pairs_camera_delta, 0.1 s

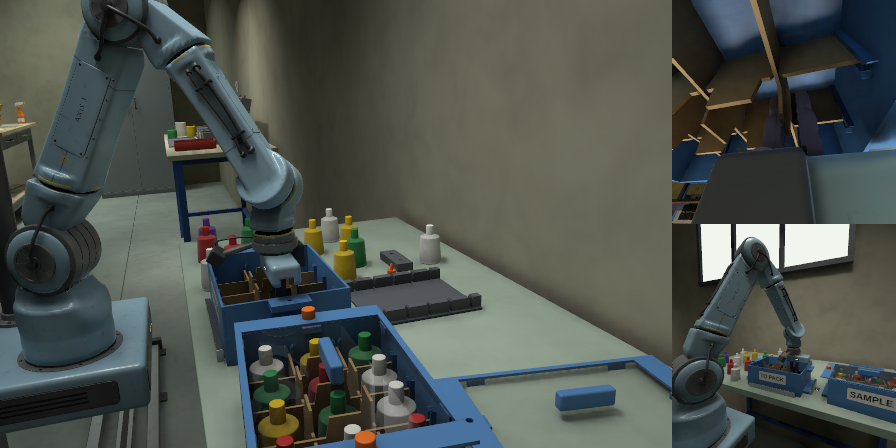R -90 125 899, 5 97 25, 29 23 -93, 12. Base. Camera 401, -4 -97 -25

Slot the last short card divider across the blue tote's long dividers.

position x=-1 y=-29 z=-3 rotation rx=+0.0 ry=+0.0 rz=-0.2
